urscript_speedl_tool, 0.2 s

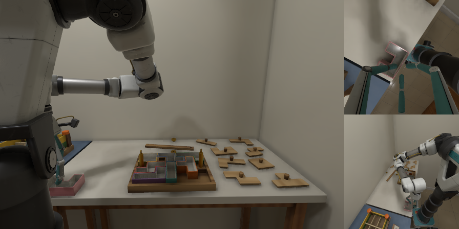R -375 317 466, 1 100 0, 4 0 -100, 30, tips 0 -22 200, 19 11 199, -19 11 199. Base. Camera 382, 0 24 97, 100 1 0

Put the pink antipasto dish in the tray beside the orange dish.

speedl(in_tool([-0.002, 0.005, 0.025, 0.00, 0.00, 0.00]), a=5)
rq_move(210)
set_thumb([0.000, 0.000, 0.000])
set_index([0.000, 0.000, 0.000])
set_middle([0.000, 0.000, 0.000])
set_base([0.000, 0.000, 0.00])
